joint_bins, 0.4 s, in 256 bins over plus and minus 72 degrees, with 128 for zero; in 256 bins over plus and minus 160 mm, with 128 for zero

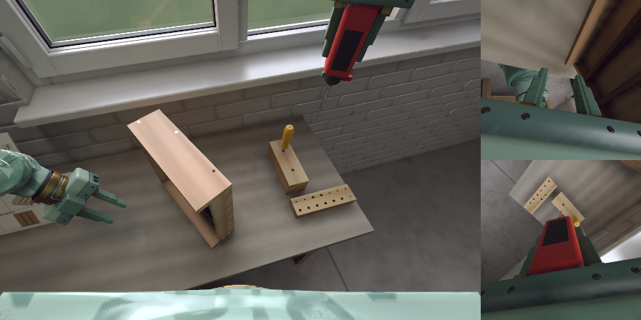R joints 110 35 -85 92 153 -131 122, 466 -170 508, 0 1 -100, 26 96 0, 42. L joints 9 74 -33 110 121 -70 73, 317 308 188, -3 -57 -82, 65 -64 42, 38. Torso joints 436. Base. Head 0 55. Camera 109 0 703, 57 0 -82, 0 -100 0

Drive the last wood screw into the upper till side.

128 128 128 128 128 128 128 74 128 128 128 128 128 128 128 89 128 128 128 121 128 128
